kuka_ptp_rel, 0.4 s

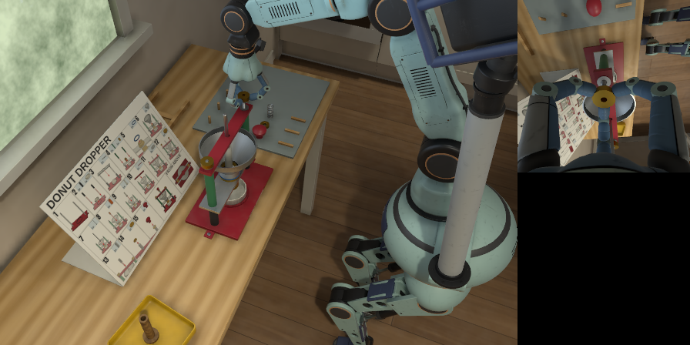R joints 2 14 91 1 65 -144, 479 -12 270, 0 1 -100, -79 61 1, 26, tips 0 -21 131, 18 11 131, -18 11 131. Torso joints 229. Base. Camera 86 862 1120, 24 -60 -77, -93 -37 0

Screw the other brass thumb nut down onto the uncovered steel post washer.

PTP_REL {A1 -0.01, A2 0.67, A3 1.07, A4 0.01, A5 -1.73, A6 -0.02}
GRIP(11.3)
